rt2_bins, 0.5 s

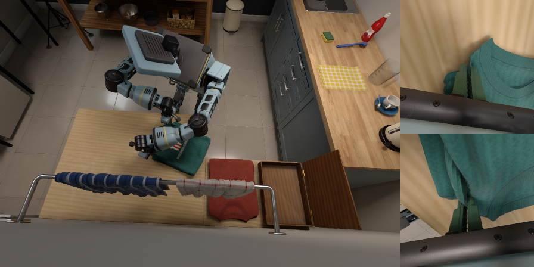R 376 68 23, 9 1 -100, 100 4 9, 4. L 603 75 22, -9 -1 -100, -100 -4 9, 4. Base. Camera 812 479 1131, -39 -16 -91, -46 89 4

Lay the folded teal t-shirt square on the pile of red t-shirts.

0 126 136 150 127 124 128 255 126 138 149 129 130 126 255 128 128 128
